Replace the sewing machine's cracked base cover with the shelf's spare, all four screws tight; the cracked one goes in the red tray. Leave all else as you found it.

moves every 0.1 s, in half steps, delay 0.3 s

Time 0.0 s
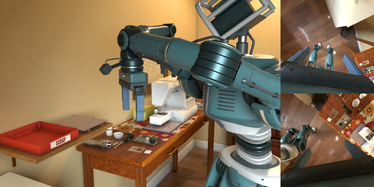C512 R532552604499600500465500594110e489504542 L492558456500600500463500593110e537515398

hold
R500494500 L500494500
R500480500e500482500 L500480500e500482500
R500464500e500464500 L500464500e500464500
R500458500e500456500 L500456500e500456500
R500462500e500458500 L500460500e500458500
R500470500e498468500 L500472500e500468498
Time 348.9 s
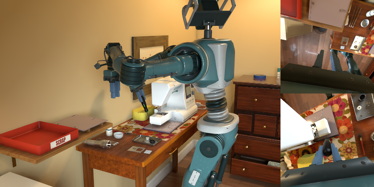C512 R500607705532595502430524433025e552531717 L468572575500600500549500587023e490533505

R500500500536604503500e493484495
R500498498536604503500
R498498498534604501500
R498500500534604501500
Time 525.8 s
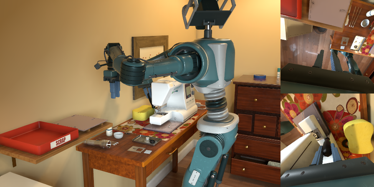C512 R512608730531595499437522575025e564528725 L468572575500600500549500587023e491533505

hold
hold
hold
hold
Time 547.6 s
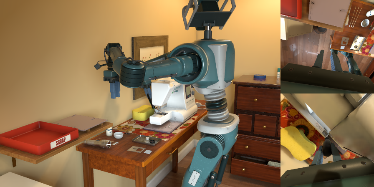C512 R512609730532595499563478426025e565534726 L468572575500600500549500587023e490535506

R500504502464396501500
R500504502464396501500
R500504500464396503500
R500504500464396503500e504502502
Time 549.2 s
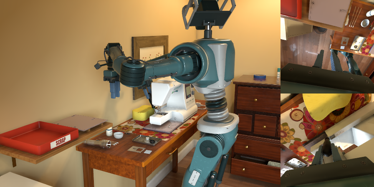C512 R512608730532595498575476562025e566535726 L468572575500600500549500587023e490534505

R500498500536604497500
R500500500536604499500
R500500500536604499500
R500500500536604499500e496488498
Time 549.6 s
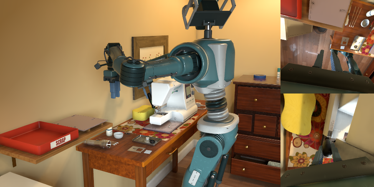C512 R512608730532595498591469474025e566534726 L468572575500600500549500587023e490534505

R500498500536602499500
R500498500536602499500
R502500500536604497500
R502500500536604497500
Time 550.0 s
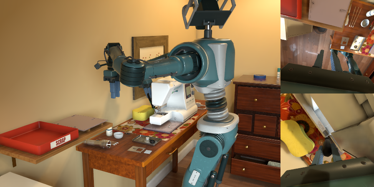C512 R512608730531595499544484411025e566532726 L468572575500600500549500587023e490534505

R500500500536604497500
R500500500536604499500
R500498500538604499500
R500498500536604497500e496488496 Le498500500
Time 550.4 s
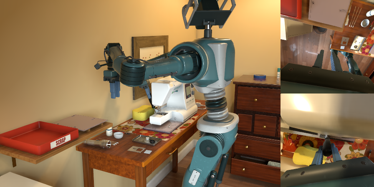C512 R512608730532595498467509406025e566532726 L468572575500600500549500587023e490534505

R500500500536604497500
R500500500536604497500
R500498500538604497500
R500500500538604497500
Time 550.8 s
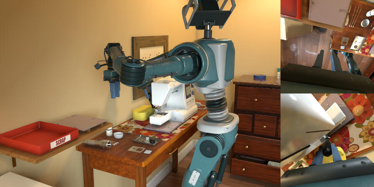C512 R512608730531595498412528462025e565530726 L468572575500600500549500587023e490534505

R500500500536602497500
R500500502536602499500
R500500502536604499500e496486496
R502500502536604499500
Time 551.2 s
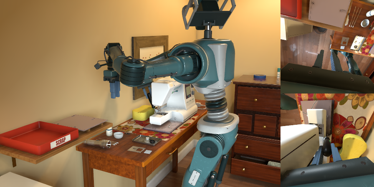C512 R512608730532595498411531533025e564530725 L468572575500600500549500587023e490534505

R500500500534596497500
R502502500522560496500
R502506502510522497500
R502504502502504500500
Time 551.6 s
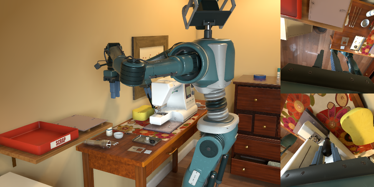C512 R512608730531595498469512594025e564527725 L468572575500600500549500587023e490533505

hold
hold
R502504500486456499500
R500504500470412501500
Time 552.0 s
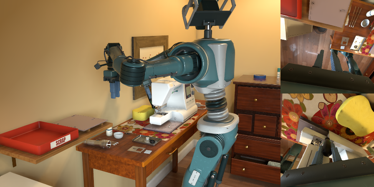C512 R512609730532595498479509597025e563527725 L468572575500600500549500587023e490533505

R500504500464396501500
R500504500464394501500
R502504500464394501500
R502504502464396501500
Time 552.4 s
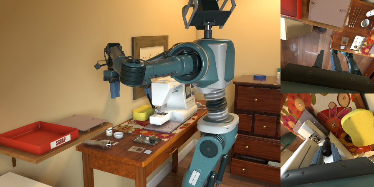C512 R512609730532595498435523572025e564529725 L468572575500600500549500587023e490533505

R502504502464396501500
R502504502464394501500
R502504500464394503500
R502504502464396501500e508502501
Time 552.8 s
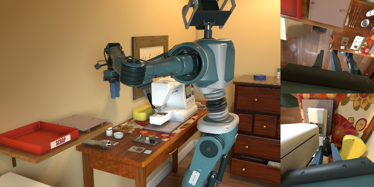C512 R512609730532595499405532498025e564531725 L468572575500600500549500587023e490533505

R502504502464394501500
R502504502464394501500
R502504502464396501500
R502504502464396501500
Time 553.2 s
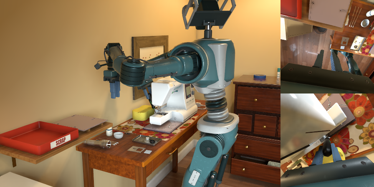C512 R512609730532595499437520425025e565532726 L468572575500600500549500587023e490534505

R500504502464394501500
R500504502464394501500
R502504502464396501500e504502502
R502504502464396501500
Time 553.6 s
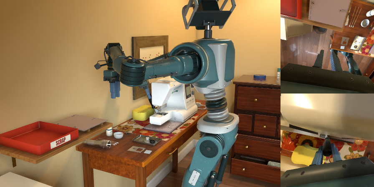C512 R512608730532595499510495401025e566533726 L468572575500600500549500587023e490534505

R500504500464394501500
R500504500464394501500
R500504502464396501500
R500504502464396501500
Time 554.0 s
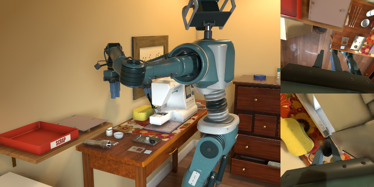C512 R512609730532595499576473441025e566534726 L468572575500600500549500587023e490534505

R500504500464396501500e504500500
R500504500464396501500
R500504500464396501500
R500504500464396501500
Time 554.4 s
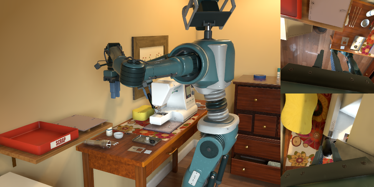C512 R512609730532595499594468510025e566535726 L468572575500600500549500587023e490534505

R502504500464394503500
R502504500466402503500
R500500500478440502500
R500496502494486501500
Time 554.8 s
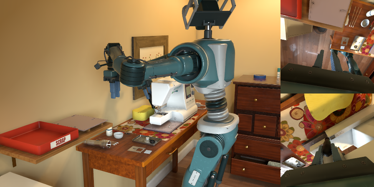C512 R512609730532595499549484586025e566536726 L468572575500600500549500587023e490534505

R500496502514540499500
R500496500530582499500e500492500
R500498500536600499500
R500498502536604497500
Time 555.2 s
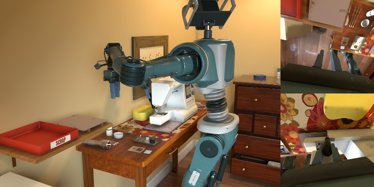C512 R512608730532595498537489592025e567536727 L468572575500600500549500587023e490534505

R500500500536604497500e494492497
R502500500536604497500 Le500502500
R502498500536604499500
R502500500536604499500
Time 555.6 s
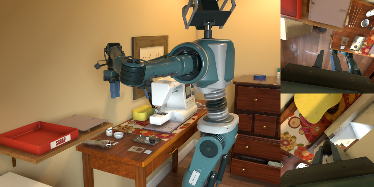C512 R512608730532595498589471535025e566535726 L468572575500600500549500587023e491533505

R500498500536602499500e500490500
R500500500536604499500
R500498500536604499500
R500498500536604499500
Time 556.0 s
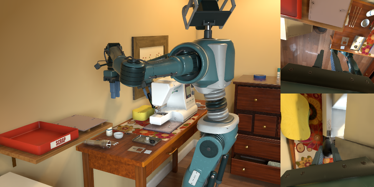C512 R512608730532595498588470464025e566534726 L468572575500600500549500587023e490534505

R500500500536604499500
R500500500536604497500
R500498500536604497500e496490498
R500498500536604499500
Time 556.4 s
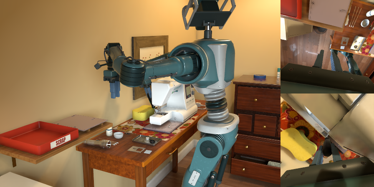C512 R512608730531595498525490404025e566533726 L468572575500600500549500587023e490534505

R500500500536604499500
R502502500536604497500
R500500500536602497500
R500500500536602497500e496488496 Le500500498
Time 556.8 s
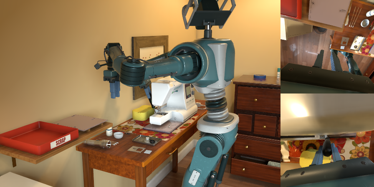C512 R512608730531595498449515415025e566532726 L468572575500600500549500587023e490534505

R500498500536604497500
R500498500538604497500
R500500500538604497500
R500500500536604499500
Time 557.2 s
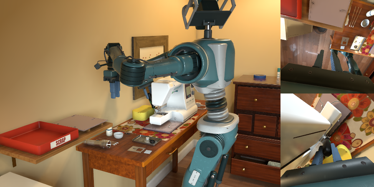C512 R512608730531595498407531481025e565530726 L468572575500600500549500587023e490534505

R500500502536604499500
R500500502536604497500
R500498500536604497500e493486495
R502498500534596497500
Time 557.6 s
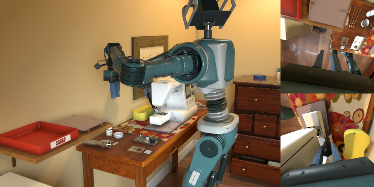C512 R512608730531595498424526560025e565529725 L468572575500600500549500587023e490534505

R502502500522560498500
R502508502
R502506502
hold
